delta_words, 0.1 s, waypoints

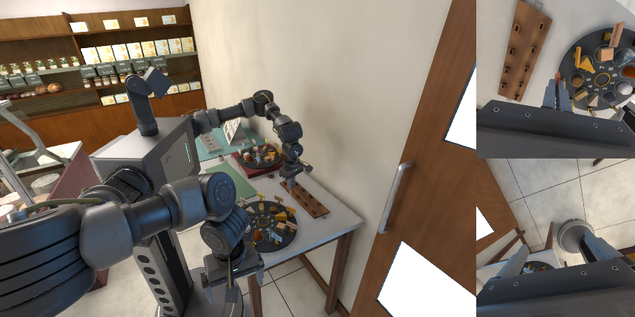R -55 525 293, 0 100 0, -95 0 -30, 110. L 193 659 834, 0 100 0, -82 0 -57, 4. Base. Camera 1667, -5 50 87, 100 9 0

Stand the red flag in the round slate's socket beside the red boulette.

R up 1 away 1 tipaway 0 L left 68 near 74 ccw 2 close 1 B500500500
